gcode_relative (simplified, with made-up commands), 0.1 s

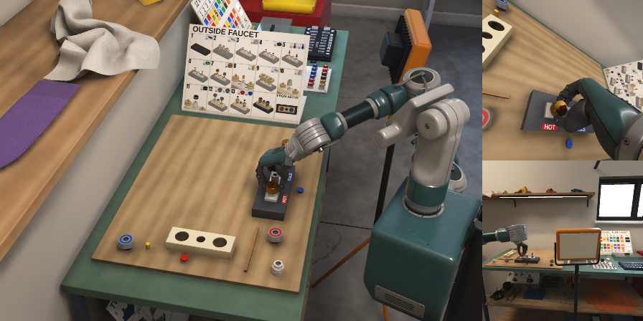R 495 -200 85, -1 -1 -100, 100 2 -1, 27, tips 14 24 124, 25 67 126, 6 67 125, -10 40 60, -21 40 54. Base. Camera -121 940 1152, 42 -67 -60, -85 -53 0

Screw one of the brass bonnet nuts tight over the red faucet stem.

G91 G1 X0.1 Y-0.3 Z0.5 A0.0 B0.0 C-11.2 S12.6
M100 (thumb) 0.0 2.8 -1.0
M100 (index) -0.1 -1.4 -0.4
M100 (middle) 0.4 -1.7 -0.5
M100 (little) -0.1 0.6 -1.3
